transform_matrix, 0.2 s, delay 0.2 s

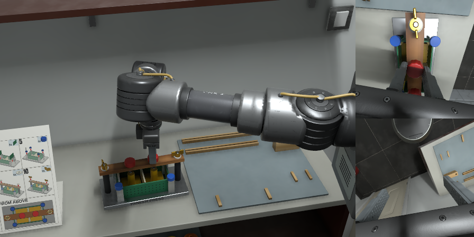R 382 -62 450, 0 0 -100, 0 100 0, 110. L 376 626 132, 0 0 -100, -100 -4 0, 31. Base. Camera -712 527 1066, 81 2 -59, 1 -100 -1
right matrix: -1.000 0.000 -0.001 0.382 0.000 1.000 0.001 -0.062 0.001 0.001 -1.000 0.450; gripper: 0.110
left matrix: 0.040 -0.999 0.000 0.376 -0.999 -0.040 -0.004 0.626 0.004 0.000 -1.000 0.132; gripper: 0.031
base: 0.000 0.000 0.000

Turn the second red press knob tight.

right matrix: -1.000 0.000 -0.001 0.381 0.000 1.000 0.001 -0.062 0.001 0.001 -1.000 0.450
left matrix: 0.040 -0.999 -0.003 0.376 -0.999 -0.040 0.003 0.626 -0.003 0.003 -1.000 0.132; gripper: 0.046
